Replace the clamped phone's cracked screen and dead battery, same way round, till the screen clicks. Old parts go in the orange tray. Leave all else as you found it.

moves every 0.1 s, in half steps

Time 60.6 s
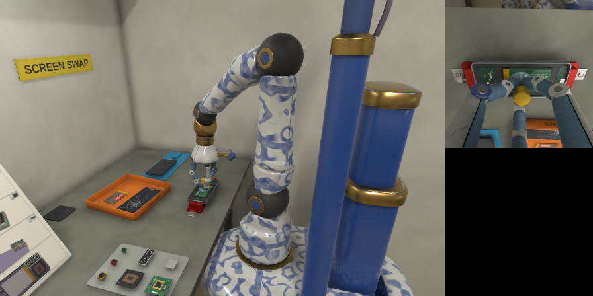C522 R481614450496600501428498430006t500492646i510507646m490507646e529509396

R497504488535500489500
R497504488535500489500
R497504488535500489500i483492490
R497504488533500490500
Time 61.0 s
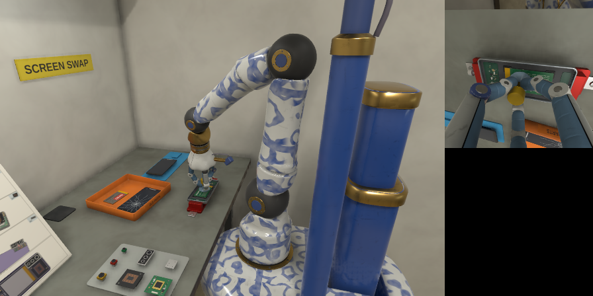C522 R481614449503597523429518432006t500489647i509506644m489505646e533510390

R498504490525500493500t500517491i485493493
R499504494518500496500
R500506496510502498500
hold
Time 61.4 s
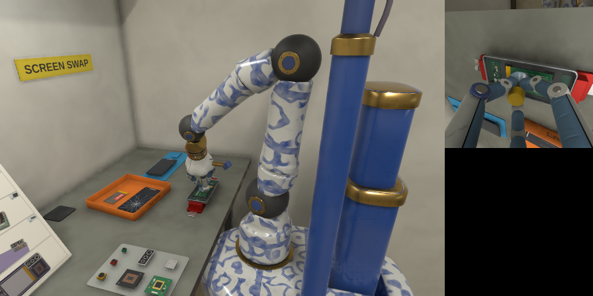C522 R481613447506592539429532437006t500489648i508505644m488504646e534510388

R500506500501500497500
Rt500517490i487494493m523493486
hold
hold
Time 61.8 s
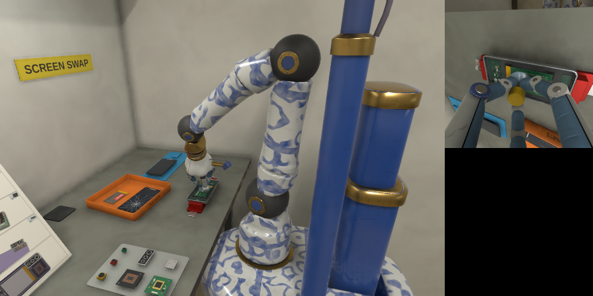C522 R481613447507592539430532437006t500489647i508505644m488505646e534510388

R501494502
R500480504499500503500i488494494
R489460516495498509500i486493493
R478446529489498516500t499511494i489496495m515492491
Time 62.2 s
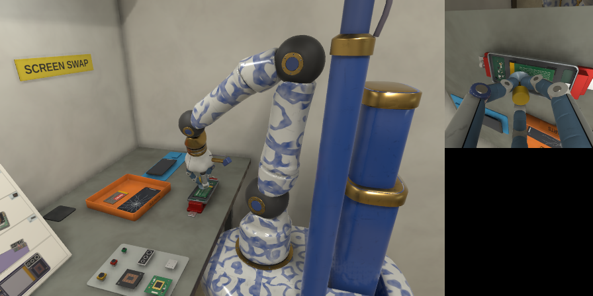C522 R480609449504593537429529436006t500491646i511506646m491508646e537511387

R467454545483496521500
R462470554481496526500m514490491
R454484564483496527500i487496494
R446494572489496525500t499512494i485495493m516489490
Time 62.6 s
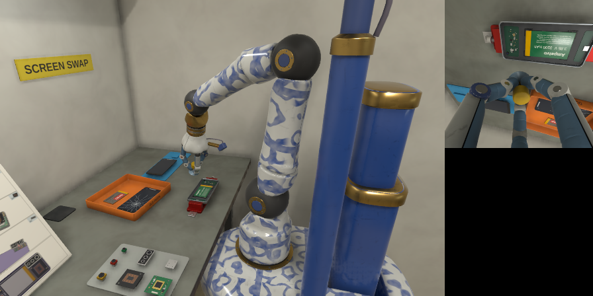C522 R471601459487596525428508431006t500491646i511506646m490508646e534510392

R436500578496498517500t499514493i484494491m518488488
R432502578503498507500t499515492i482493490m519487487
R431502576
R430502579
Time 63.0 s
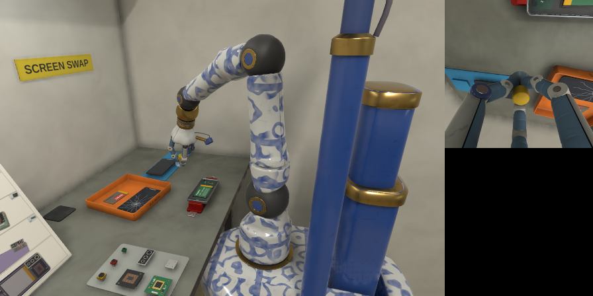C522 R459601474480595523429502430006t500491647i510506646m490507646e518510404

R430500579497500499500
R429500577494500496500
R434500573493500494500
R441500565493500494500
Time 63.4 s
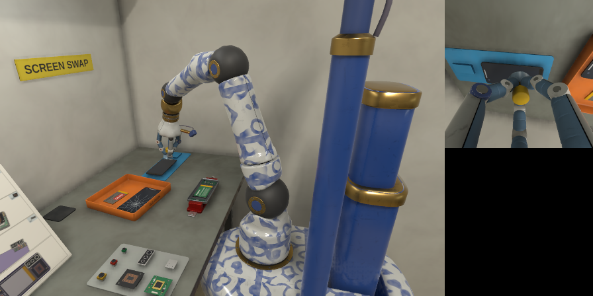C522 R442601493483597519429502430006t500491647i510506646m490507646e500516419

R457500547
R473502529
R488500512500500500500t499513493i485495492m516488489
Rt499511494i488497494m513489491
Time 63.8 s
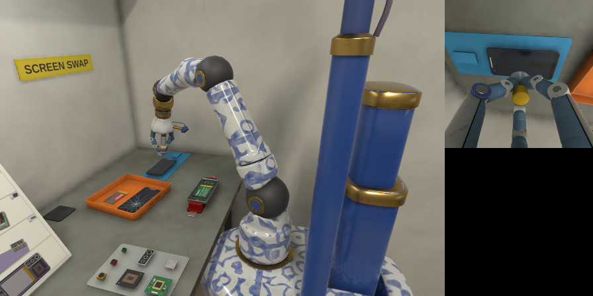C522 R436601500485597517429501430006t500491647i510506646m490507646e493522426

Rm514489491
hold
Rt499511494
R498504501497500499500
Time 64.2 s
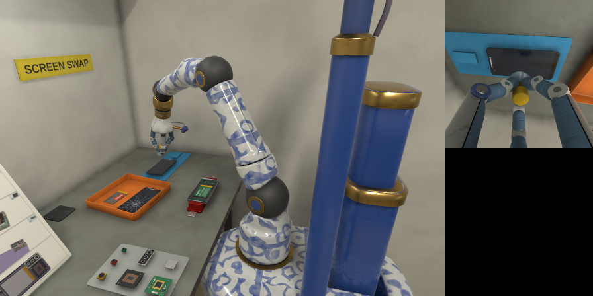C522 R436601500485597517429501430006t500491647i509507646m489506646e493522426

R497510503494502496500
R494520507486502493500
R493530510480502489500
R492538512477502488500t499511494i490494495
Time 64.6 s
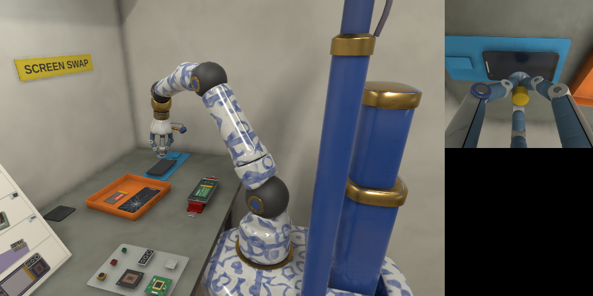C522 R435605501490599508428499430006t500491647i509508646m489506646e488526431

R491542510477502486500
R495542509483500490500
R495540504489500496500
R498528501
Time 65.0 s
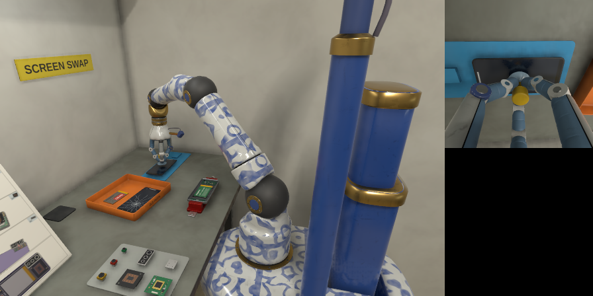C522 R434614502497600495428495431006t500491647i509507646m489506646e482536440

R500518500
R500508500500500500500
hold
R500502500t499513493i488493493m518490489
